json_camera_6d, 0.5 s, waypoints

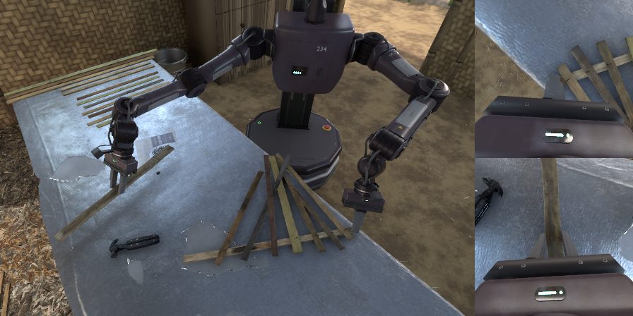R -413 101 989, -26 90 35, -83 -40 40, 33. L 374 222 908, -11 96 27, -97 -16 16, 0. Camera 827, 0 -70 -71
{"right": {"position": [-0.413, 0.101, 0.989], "rotation": [-0.497, 0.187, -0.847, -0.826, -0.400, 0.396], "gripper": 0.033}, "left": {"position": [0.374, 0.222, 0.908], "rotation": [-0.193, 0.245, -0.950, -0.975, -0.159, 0.156], "gripper": 0.000}}

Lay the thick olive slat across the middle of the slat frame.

{"right": {"position": [-0.413, 0.084, 0.972], "rotation": [-0.504, 0.190, -0.843, -0.823, -0.401, 0.402], "gripper": 0.023}, "left": {"position": [0.374, 0.224, 0.910], "rotation": [-0.206, 0.249, -0.946, -0.973, -0.160, 0.169], "gripper": 0.000}}
